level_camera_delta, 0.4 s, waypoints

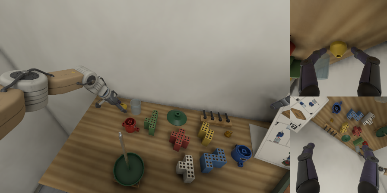R 382 245 249, -16 94 30, -88 0 -47, 126, tips 0 -74 146, 0 74 147. L -134 597 515, 38 89 24, -53 0 85, 65, tips 0 41 146, 0 -41 146. Base. Head 13 45. Camera 615, 0 71 71, 100 0 0

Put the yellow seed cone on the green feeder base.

R500500499500500500500i500500500 L502504501500500500501i500500500 B500500500
